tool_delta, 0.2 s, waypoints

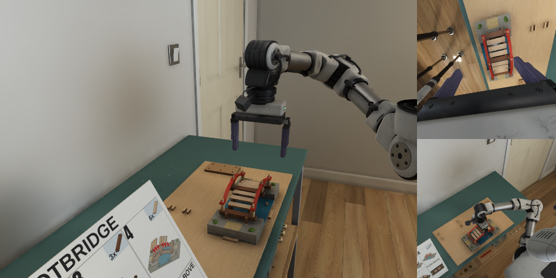R 117 300 733, -1 100 0, -92 -1 39, 110. Base. Camera 529, -1 35 94, 100 3 0

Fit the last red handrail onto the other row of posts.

done
